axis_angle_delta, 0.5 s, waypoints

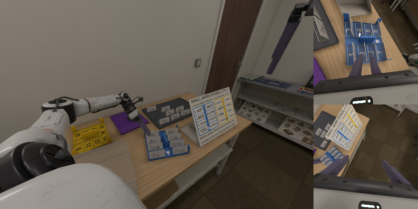R 562 35 521, 40 6 -91, 14 -99 0, 128. L 442 510 82, 28 -52 -81, -47 -81 36, 24. Base. Camera 129 68 587, 57 66 -50, 75 -66 0

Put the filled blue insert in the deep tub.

right position: 0.0 0.0 0.0
left position: 2.2 -1.8 1.3; rotation: 0.42 -0.23 -0.88 35.3
base: 0.0 0.0 0.0
